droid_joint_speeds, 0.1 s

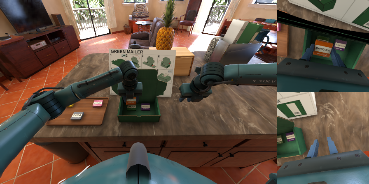R joints 114 54 -124 119 -104 62 -113, 463 -235 128, 34 0 -94, 1 -100 0, 30. L joints 68 17 -71 91 59 -98 66, 495 38 90, 17 1 -99, 0 -100 -1, 54. Torso joints 496. Base. Head 0 43. Camera 112 -1 509, 73 0 -68, 0 -100 0

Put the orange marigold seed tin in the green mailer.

[0.00, 0.01, 0.00, 0.00, 0.00, 0.00, 0.00, 0.73, -0.21, -0.01, -0.12, -0.26, -0.20, 0.33, -0.16, 0.53, 0.000, 0.000, 0.000, 0.00, 0.00, 0.00]
